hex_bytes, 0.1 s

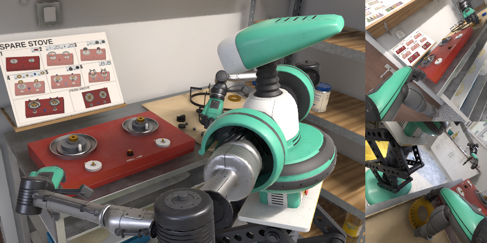R 160 687 1290, -1 100 1, -29 0 -96, 77, tips 15 -2 125, 24 89 125, 6 90 125, -9 40 59, -21 39 54. L -284 608 762, -6 92 39, 13 39 -91, 90, tips 15 6 125, 21 -99 126, 4 -99 125, -12 -100 122, -28 -99 104. Base. Camera 729, 2 44 90, 100 -5 0

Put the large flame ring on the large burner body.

7FA7FF7F28008008005BB800800800800800800800800800800800800800800800800800800800800800103800800800800800800800800800800800800800800800800800800
